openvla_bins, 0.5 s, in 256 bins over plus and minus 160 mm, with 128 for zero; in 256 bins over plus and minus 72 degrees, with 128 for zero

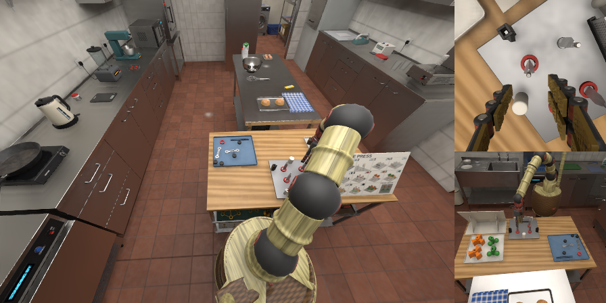R 528 41 1012, 0 62 78, -49 69 -54, 53. Base. Camera 1793, 0 -63 -78

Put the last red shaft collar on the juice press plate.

46 93 148 128 130 129 102 128 128 128
